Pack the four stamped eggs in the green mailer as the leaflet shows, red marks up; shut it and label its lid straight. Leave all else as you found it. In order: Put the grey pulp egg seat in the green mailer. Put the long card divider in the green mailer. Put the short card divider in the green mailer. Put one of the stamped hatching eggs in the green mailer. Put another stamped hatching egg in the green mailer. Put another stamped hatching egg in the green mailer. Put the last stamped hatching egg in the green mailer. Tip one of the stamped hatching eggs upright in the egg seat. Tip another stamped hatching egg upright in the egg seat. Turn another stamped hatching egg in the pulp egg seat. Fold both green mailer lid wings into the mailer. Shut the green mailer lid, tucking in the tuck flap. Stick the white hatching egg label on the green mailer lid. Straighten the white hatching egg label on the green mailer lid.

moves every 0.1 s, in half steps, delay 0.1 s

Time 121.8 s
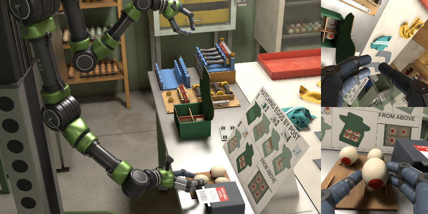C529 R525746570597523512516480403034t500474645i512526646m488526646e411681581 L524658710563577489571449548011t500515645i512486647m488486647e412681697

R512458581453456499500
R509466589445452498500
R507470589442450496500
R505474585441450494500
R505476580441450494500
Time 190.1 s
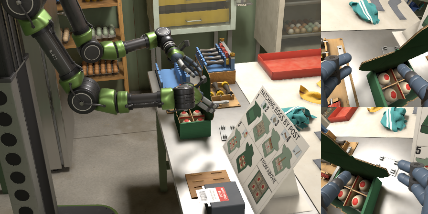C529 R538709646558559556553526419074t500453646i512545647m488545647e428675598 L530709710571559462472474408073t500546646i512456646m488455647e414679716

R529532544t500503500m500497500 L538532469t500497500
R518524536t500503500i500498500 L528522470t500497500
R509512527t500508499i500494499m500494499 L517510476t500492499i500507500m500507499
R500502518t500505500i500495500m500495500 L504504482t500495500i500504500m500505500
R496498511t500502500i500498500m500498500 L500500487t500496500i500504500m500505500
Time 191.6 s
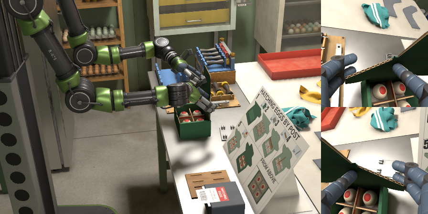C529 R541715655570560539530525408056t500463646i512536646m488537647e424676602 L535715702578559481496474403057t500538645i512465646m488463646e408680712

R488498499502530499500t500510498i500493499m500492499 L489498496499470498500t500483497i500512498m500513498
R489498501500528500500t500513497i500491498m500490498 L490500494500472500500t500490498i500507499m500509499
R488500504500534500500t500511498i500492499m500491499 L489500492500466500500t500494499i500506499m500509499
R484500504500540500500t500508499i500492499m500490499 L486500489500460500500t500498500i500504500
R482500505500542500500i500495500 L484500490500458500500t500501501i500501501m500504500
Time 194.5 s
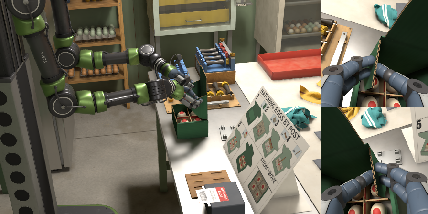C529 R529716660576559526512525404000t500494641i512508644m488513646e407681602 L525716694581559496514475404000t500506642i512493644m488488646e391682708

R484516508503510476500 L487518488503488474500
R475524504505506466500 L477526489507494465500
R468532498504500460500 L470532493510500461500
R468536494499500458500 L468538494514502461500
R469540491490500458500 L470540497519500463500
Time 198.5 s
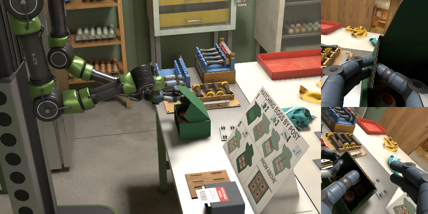C529 R509695661573534560566440454049t500467645i512533647m488533647e398682599 L515728693600509504505491401000t500506642i512492645m488489646e384681708

R549454547429502489500
R549468543432510490500
R544478538434518489500
R533490535435522486500
R521502532441522485500
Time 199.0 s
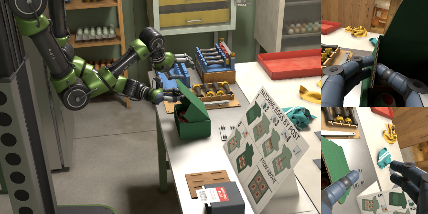C529 R519687670576554535560421491049t500467645i512533647m488533647e418677611 L515728693600509504505491401000t500506642i512492645m488489646e384681708

R506504521458516488500
R501502511
hold
hold
hold
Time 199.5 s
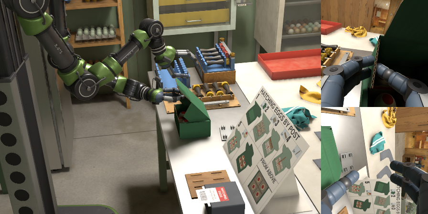C529 R522687674583555511554416508049t500467645i512533647m488533647e422674620 L515728693600509504505491401000t500506642i512492645m488490645e384681708

R496518497 L499502498503500496500
R489534496 L499504498502500490500
R472542494499500503500 L499504498503500487500
R456538493500500504500 L497504499504500485500m500507498
R449536492499500507500 L499504498504500485500
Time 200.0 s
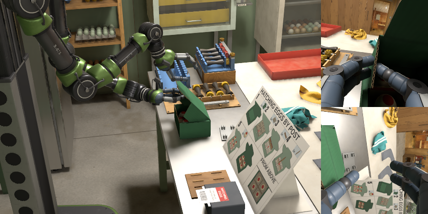C529 R521692674583555511555417508049t500467645i512533647m488533647e420675619 L515728693600504504504491400000t500506642i512492645m488490645e385681708

R453536490500500509500 L500502500504500485500
R460540491498500510500 L500500500
R468546494498500510500t500498501 Lt500494498i500507497m500503499
R475548495497500508500
R480548497499500507500 Lt500492497i500508497m500504499
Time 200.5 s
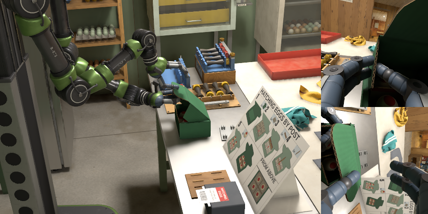C529 R512700672579560511560420508047t500468645i512533647m488533647e414678615 L515729693600496504504493400000t500507642i512492645m488490646e389682708

R487546497499500507500t500496501 Lt500493497i500507497m500502499
R495544498499500507500t500496500 Lt500491496i500508497m500504499
R501542493499500507500t500495500 Lt500490495i500510496m500505498
R505542488499500507500t500494500 Lt500488494i500511495m500507497
R511542490t500493501
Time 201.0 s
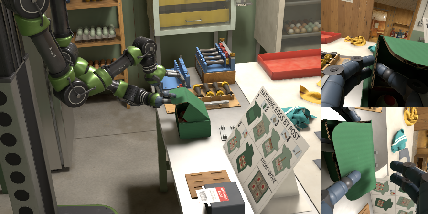C529 R510710672576565510564424509046t500469645i512533647m488533647e413678614 L515729693600496504504493400000t500507642i512492645m488490646e389682708

R515538495 Lt500493497i500508497m500503500
R512526496t500495501
R505516497t500494501 L497496499499500498500t500492497i500509496m500504499
Lt500490496i500510495m500506498
Rt500491502 Lt500489494i500512494m500507497
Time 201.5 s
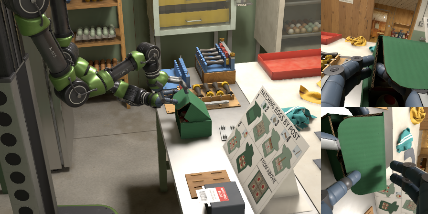C529 R511716671574567510566426509046t500469645i512533647m488533647e414678614 L515729694600495505505494400000t500507643i512492645m488489647e389682708

Rt500490502 Lt500488494
Rt500489502 Lt500491496i500509496m500506498
Lt500497499i500503499m500502500
Rt500488502 Lt500501500i500499500m500499500
Rt500487502 Lt500502500i500498500m500498500
Lt500503500i500497500m500496500
Rt500487502 Lt500503500i500497500
Rt500487502
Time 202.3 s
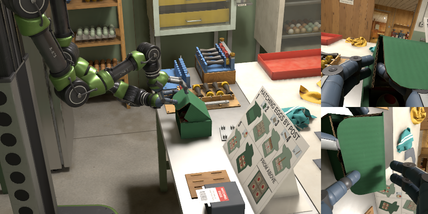C529 R511716671573567510566426509047t500468645i512533647m488533647e415678614 L515729694600494505505494400003t500509643i512490646m488488647e390682708

Rt500486502 Lt500502500
L494494496t500502500
L479498495t500502500
Rt500486501 L460502496t500502500
L445504497
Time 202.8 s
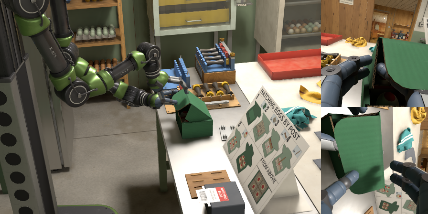C529 R511716671573567510567426509050t500465646i512533647m488533647e415678614 L514730694600494505505495400007t500511643i512488646m488485647e389682708

L440504501
Rt500491501 L449502510496498502500
Rt500493501 L462500522496494502500
Rt500495501 L479500538498490501500
Rt500496501 L493498553498490501500
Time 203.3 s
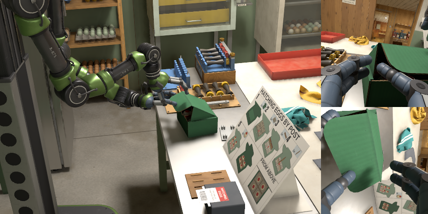C529 R512717671574567510566426509055t500460646i512533647m488533647e415678614 L504731696600495507507493400009t500512643i512488646m488485647e380681708

Rt500499500 L509496563i500499500
Rt500502500 L522490565t500501503i500500501m500503500
Rt500504499 L535468552496506504500t500503502i500501500m500503499
Rt500505499 L545450536492514511500t500497499i500505499m500507498
Rt500505499 L557448520490522521500t500499500i500501500m500502500
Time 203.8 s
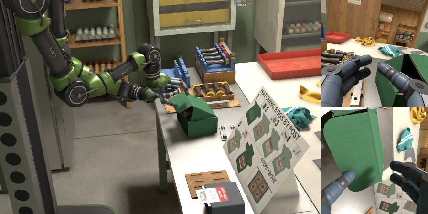C529 R512717671574566510566425509055t500460646i512533647m488533647e414678614 L508728708600497509508492401009t500514645i512488646m488487646e382681706

Rt500504499 L571462516491528531500t500493497i500505498m500505498
Rt500504500 L579478514492532542500t500500501i500501500m500501500
Rt500503500 L581490513494532550500t500502502i500498501m500498501
L583492500498532557500t500504502
L588490483502532562500
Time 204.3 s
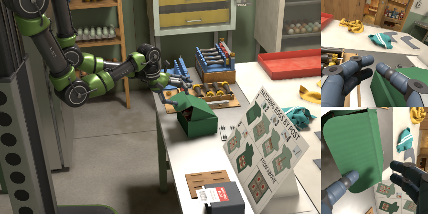C529 R512717671574566510566425509049t500466646i512533647m488533647e414678614 L524722711596523487490485402005t500512645i512490646m488490646e393682708

L590492452507530566500
L589500428509526567500
L581516416512518568500
L570534417516508568500
L554550425521500568500
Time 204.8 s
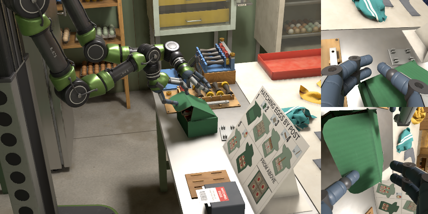C529 R512717671574566510566425509048t500467646i512533647m488533647e414678614 L542724699570566473479483404008t500513645i512488646m488488647e420677714

Rt500499500 L539560435524494566500
L518566451523492554500
L501566466517492538500
L493548481511494521500
hold
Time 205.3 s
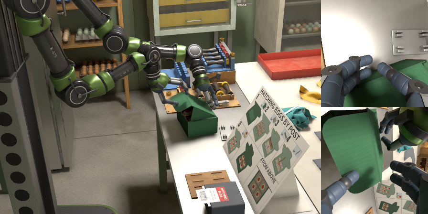C529 R512717671574566510566425509049t500467645i512533647m488533647e414678614 L548739688539591487488491401008t500513645i512488646m488488647e444667710

Rt500499500 L494506496
Lt500501501
hold
R497496499t500504500i500496500m500495500 L496502500t500502501
R489486496t500505500i500495500 L500504504
R477476494t500505500i500495500m500494500 L507504510
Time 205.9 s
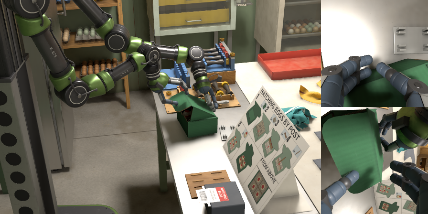C529 R512717671574566510566425509048t500467645i512532647m488532647e414678614 L548740687537592489489492401006t500512645i512488646m488488647e446665709

R461474493t500505500i500495500m500494500 L512504514500498500500t500502501
R452480493t500505500i500495500m500494500 L511506517500496500500
R446490496501498497500t500505500i500495500m500494500 L506508517499492498500
R447498498501496493500t500505500i500495500m500494500 L499514516499488498500t500499500
R454508503503494487500t500505500i500495500m500494500 L495516516500486500500
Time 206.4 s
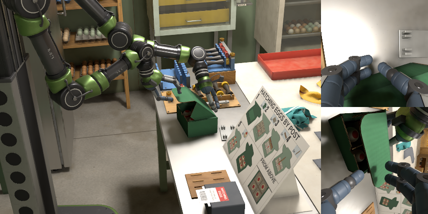C529 R504713670574566510565425509031t500475645i512524647m488523647e409679611 L550742690536593489491492401009t500514646i512488646m488488647e449663710

R462516506503492483500t500505500i500495500m500494500 L493516517500486500500
R471522508505492479500t500505500i500495500m500494500 L495512512
R474526511504490478500t500505500i500495500m500494500
R477528512506490477500t500505500i500495500m500494500
R479526511504490478500t500505500i500495500m500494500
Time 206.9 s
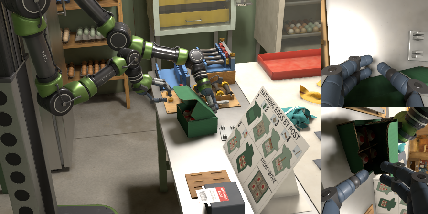C529 R497716671581556516555417510016t500483645i512517647m488514647e400681604 L550745693537592492499492400007t500513646i512488646m488488647e448664711

R483518506503492483500t500505500i500495500m500494500
Rt500505500i500495500m500494500
Rt500505500i500494500m500495499
Rt500505500i500494500
Rt500505500i500494500
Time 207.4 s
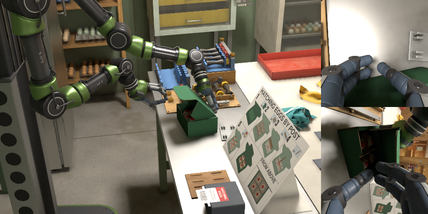C529 R494720673586547521545412512000t500490645i512510647m488506647e395682600 L550745693537592492499492400007t500513646i512488646m488488647e448664711

Rt500502499i500498499m500497499
Rt500507496i500494497m500493497
R499496498t500513493i500489495m500488495 L497496499500498500500
R511482499500498500500t500515492i500488494m500488494 L494494501500494500500
R522466500500496500500t500508497i500495498m500494498 L489492501500490500500
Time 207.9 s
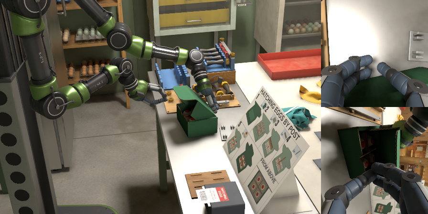C529 R494720673586547521545412512000t500496644i512503645m488502646e395682600 L550745693537592492500492400007t500513646i512488646m488488647e448664711

R532452502500494500500t500501500i500501500m500499500 L487494500
R532452502500494500500t500499500m500501500 L487496497
R533470503i500501500m500500499
R530492505m500499499 L495498498
R528508506 Lt500500499
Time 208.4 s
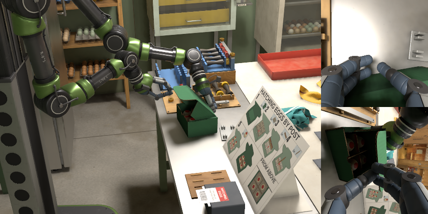C529 R500712674585547524545412513000t500495644i512504646m488503646e399681603 L548744694538592494504492400007t500513646i512488646m488488647e444666711

R522514504t500501500i500499500
R513518504
R505522502m500498500 Lt500501500
R503528501t500504499i500498499m500495499
R503532501
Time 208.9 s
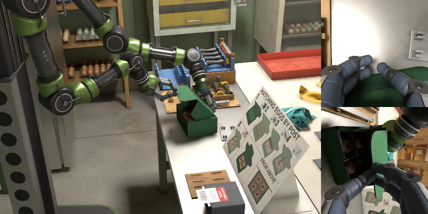C529 R505715675585547524545412513000t500495644i512504646m488503646e402681606 L548744694538592494504492400007t500513645i512488646m488488647e444666711

R503524501
hold
Rm500495498 Lt500501501
hold
hold
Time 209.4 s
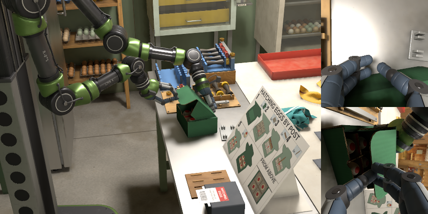C529 R506719675585547524545412513000t500496644i512504646m488503646e402681606 L548744694538592494504492400008t500513646i512488646m488488647e444666711

R504514500503500496500
R510528502503500492500
R515540504504500487500
R518540504506500481500
R521536505507500478500
R521530505506500477500i500497499m500497498
